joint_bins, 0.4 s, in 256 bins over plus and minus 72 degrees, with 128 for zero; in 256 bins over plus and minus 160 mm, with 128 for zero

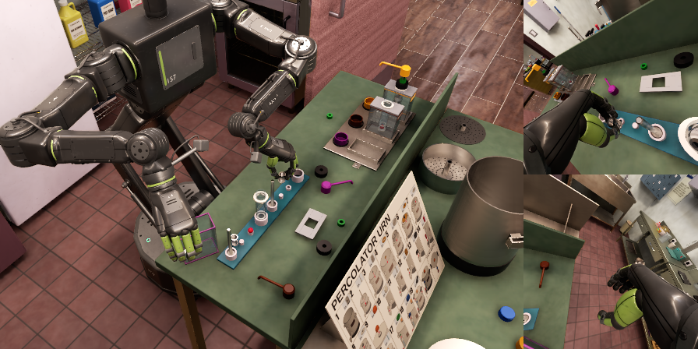R joints 107 67 -96 98 -112 76 -126, 541 -398 264, 1 0 -100, 93 -37 1, 50, tips 15 14 124, 21 79 125, 4 80 125, -12 80 122, -27 82 109. L joints 85 6 -102 93 59 -106 137, 468 17 83, 1 1 -100, -64 -77 -1, 15, tips 15 -32 124, 24 -62 126, 6 -61 125, -10 -41 57, -21 -41 52. Torso joints 396. Base. Camera 1033 -721 1066, -45 52 -73, 76 65 -1

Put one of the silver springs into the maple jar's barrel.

129 128 128 128 129 128 127 134 128 128 128 128 128 128 128 128 128 128 128 128 128 128 128 143 155 121 147 132 139 116 1 129 127 128 128 128 128 128 127 128 128 128 128 128 128 128 125 128 128 128
